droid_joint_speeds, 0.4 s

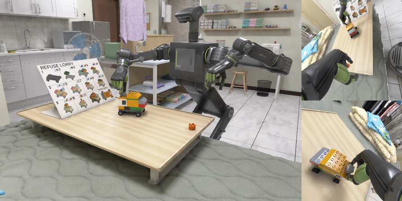R joints 81 24 -72 85 66 -70 25, 573 -22 228, -2 0 -100, 82 58 -2, 19, tips 14 23 124, 15 69 125, 7 45 63, -10 43 56, -22 42 50. L joints 112 107 -90 128 111 -76 -19, 295 360 283, -1 0 -100, -73 68 1, 26, tips 15 -18 125, 15 -75 126, 6 -44 75, -10 -40 66, -22 -39 59. Torso joints 302. Base. Camera 1209 924 529, -63 -72 -29, -75 66 0

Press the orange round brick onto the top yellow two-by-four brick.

[0.01, 0.00, 0.01, 0.00, 0.01, -0.01, 0.00, 0.70, 0.000, -0.010, 0.000, 0.000, 0.015, 0.000, 0.000, -0.003, 0.023, 0.001, -0.008, 0.013, 0.002, -0.008, 0.015, -0.32, -0.48, -0.25, -0.35, -0.51, 0.60, 0.45, 0.68, 0.000, 0.000, 0.000, 0.000, 0.000, 0.000, 0.000, 0.000, 0.000, 0.000, 0.000, 0.000, 0.000, 0.000, 0.000, 0.000, 0.000, 0.000, 0.000]
